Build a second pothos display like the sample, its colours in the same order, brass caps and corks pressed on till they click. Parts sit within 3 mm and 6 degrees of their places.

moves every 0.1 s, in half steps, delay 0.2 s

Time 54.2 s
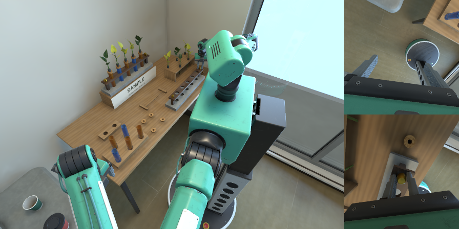C548 R563725583500600500600500495040e625636521 L441661305500600499536501593110e486635229

hold
R502484497
R502466497
R495448490
R486438477
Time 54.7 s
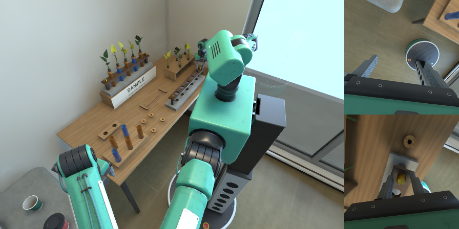C548 R563723583500600500600500494040e626636521 L441661305500600499536501593110e486635229

R471442453e518502488
R452454426
R440470409
R437480405
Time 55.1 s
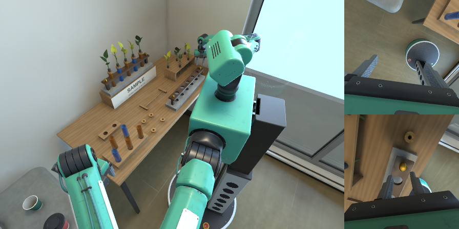C548 R559711576500600500600500494040e629635518 L441661305500600499536501593110e486635229

R436488404e491502506
R434492403e486504510
R434498403e480508516
R436500404500500500512
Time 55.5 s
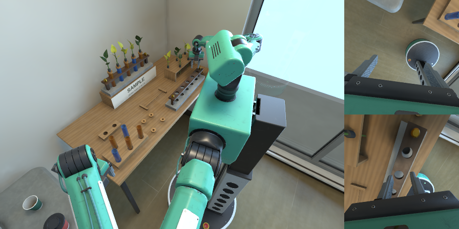C548 R545708556500600501600500494040e629635519 L441661305501600499536501593110e486635229

R434500403
R434500403
R436500404497500501500
R436500404
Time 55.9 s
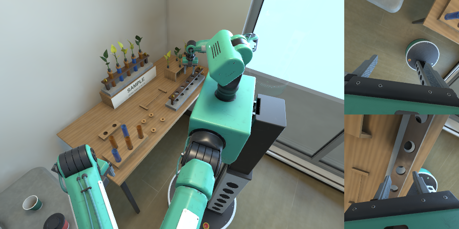C548 R532708536500600501600500494052e621636524 L441661305500600499536501593110e486635229

R436500404
R436502404
R434502403
R434500403
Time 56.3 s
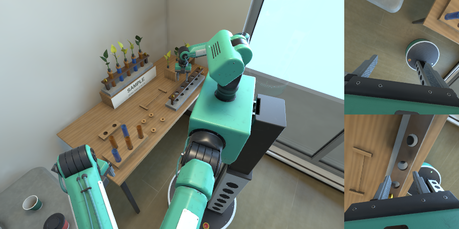C548 R518708515500600500600500494052e607639531 L441661305500600499536501593110e486635229

R436500404
R436500404e379518525
R436500404
R435500406
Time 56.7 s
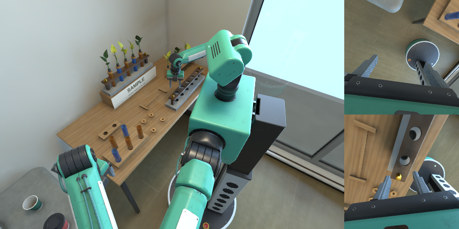C548 R505709495500600500600500494052e584644537 L441661305500600499536501593110e486635229

R436502404
R436500404
R436500404
R436500404e366512471
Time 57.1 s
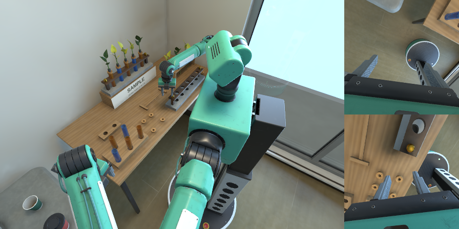C548 R491709475500600500600500494052e556648537 L441661305500600499536501593110e486635229

R437500405
R437500405
R437502405
R436502404499502502500
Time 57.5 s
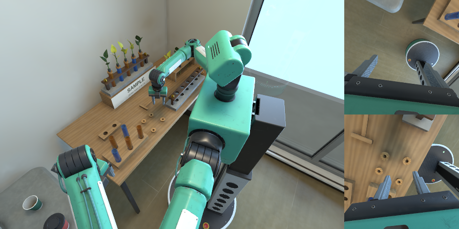C548 R477709454500600500600500494052e528651528 L440661304500600499536501593110e486635229

R437504405
R436506407e402508427
R440508412
R445510419
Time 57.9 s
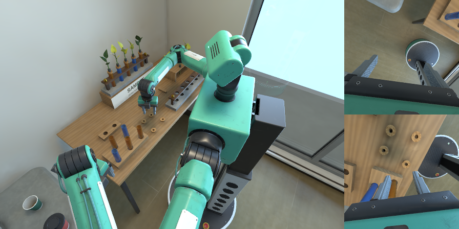C548 R464711434500600500600500493052e505654513 L440661304501600499536501593110e486635229

R459514438
R474516459
R487514480
hold
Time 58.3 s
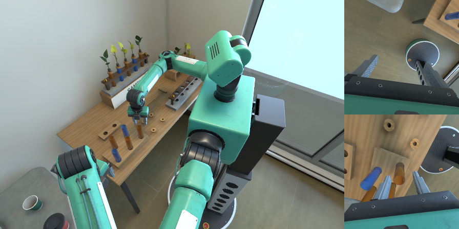C548 R453713418500600500600500493052e494656501 L440661304501600499536500593110e486635229

hold
hold
hold
hold
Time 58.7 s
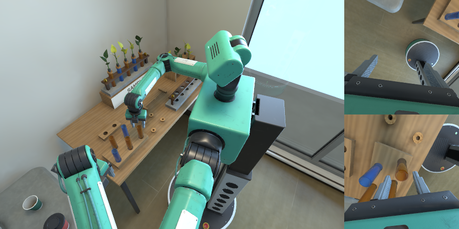C548 R452715416500600500600500493052e493656500 L441661304500600499536500593110e486635229

hold
R502498504
hold
hold
R503500502
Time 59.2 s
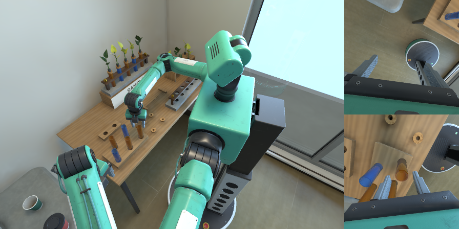C548 R452715416500600500600500493052e493656500 L440661304501600499536500593110e486635229

R505510503
R505520503
R505526503
R503528502
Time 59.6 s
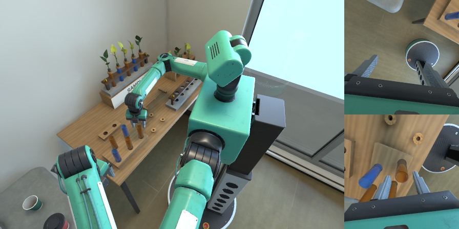C548 R452717417500600500600500493052e493658500 L440661304501600499536500593110e486635229

R502524501
R503518499500500500460
R503510499500500500460
R503504502500500500461
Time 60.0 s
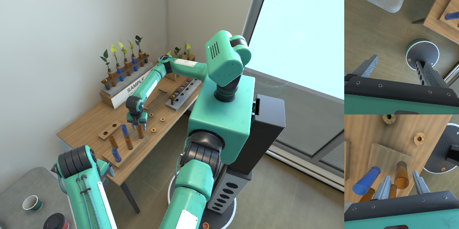C548 R452722417500600500600500493039e494660500 L440661304501600499536500593110e486635229

R503502502
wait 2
R502482501
R503460502
R505434503
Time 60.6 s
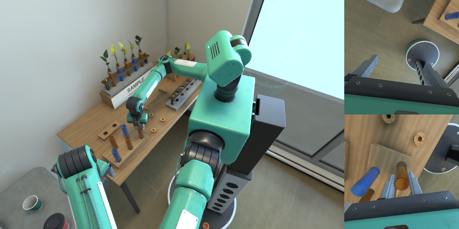C548 R452722417500600500600500493031e494660500 L441661304501600499536500593110e486635229

R509420508500498500500
R522414528
R539416551500498500500
R555428573500496500500
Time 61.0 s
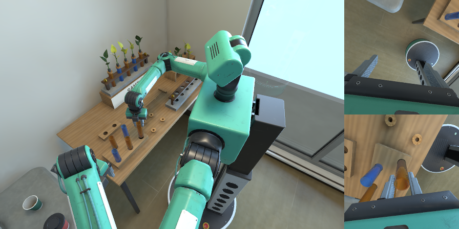C548 R453709418500600500600500494031e495652503 L440661304501600499536500593110e486635229

R562444585
R565460592500496500500
R566470593501494498500
R568476594501494498500e604484564
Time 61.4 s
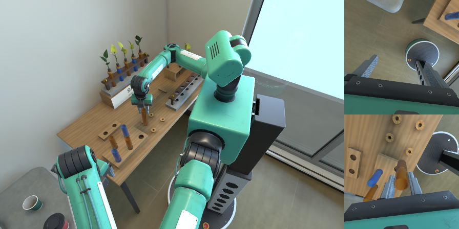C548 R464695434500600500600500496031e510646518 L441661304501600499536500593110e486635229

R569482596501494498500e615484562
R570486598500496500500e621488552
R570488598500496500500e627492543
R569488596500496500500
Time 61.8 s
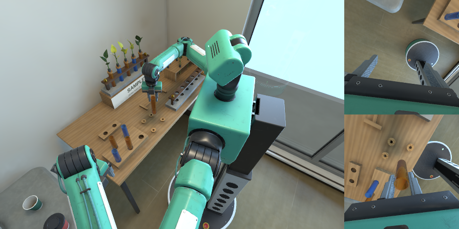C548 R477691453500600500600500501031e533643531 L440661304501600499536500593110e485636229

R569490596501494498500
R569490596501494498500
R569486596500496500500
R570488595500496500500
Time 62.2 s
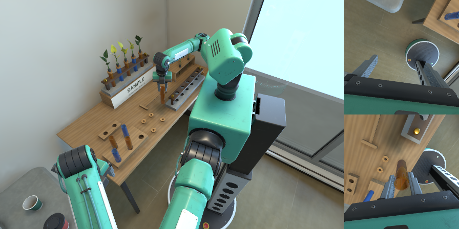C548 R491689474500600500600500505031e562641538 L441661305500600499536500593110e485636229

R570488595500494500500
R568488594
R568488594501496498500e610496473
R568488594503496499500e600498469
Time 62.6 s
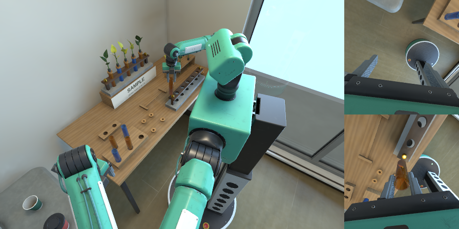C548 R504686494500600499600500508031e591639536 L441661305500600499536500593110e485636229

R568488594503494499500e593496467
R567486595500494500500e585496467
R568488594500496500500
R568488594502496501500
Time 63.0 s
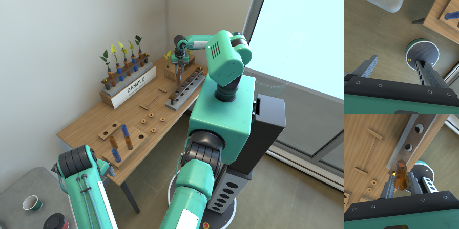C548 R518684515500600500599500512031e612638529 L441661305501600499536500593110e486635229

R568490594503496499500
R566490593501494498500
R568492594e537502476
R568496594502496501500e531506477
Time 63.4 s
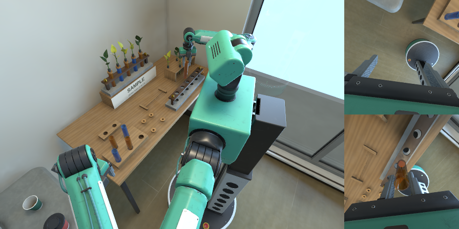C548 R531682535500600500599500515031e624637522 L441661305500600499536500593110e486635229

R568502594502494501500e524502482
R566512593e519496486
R564524589501498498500e514498490
R556540576
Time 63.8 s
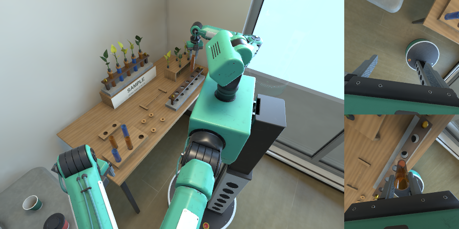C548 R545682555500600499598500519031e630638517 L441661305500600499536500593110e486635229

R542552560503498499500
R524550537
R510540514
R503520499
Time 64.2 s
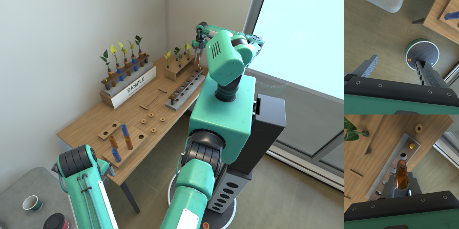C548 R555691571500600500598500520031e631637517 L441661305500600499536501593110e486635229

hold
hold
R501498498
hold
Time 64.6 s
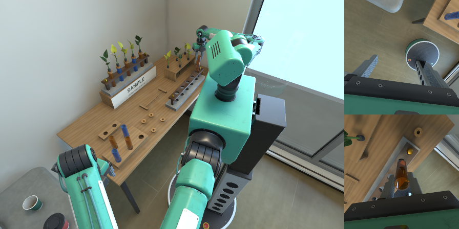C548 R556695571500600500598500520031e631637516 L441661305500600499536501593110e486635229

hold
R499498497
hold
R500498496
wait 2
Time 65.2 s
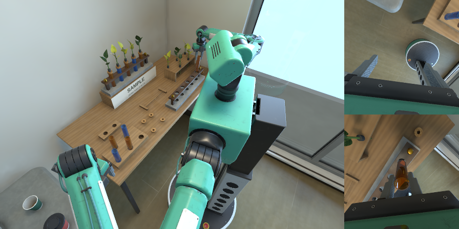C548 R556695571500600500598500520031e631637517 L441661305500600499536501593110e486635229

hold
R501504498
R501510498
R501516498
R501520498
